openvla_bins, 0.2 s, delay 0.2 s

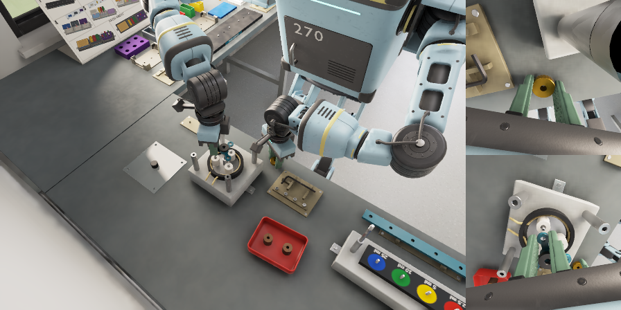R -50 -20 829, 3 60 80, 14 -80 59, 16. L 132 17 941, 3 60 80, -42 -72 55, 28. Base. Camera 781, -3 -60 -80

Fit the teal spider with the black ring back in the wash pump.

128 130 131 128 128 128 0 128 128 128 128 128 128 1 128 128 128
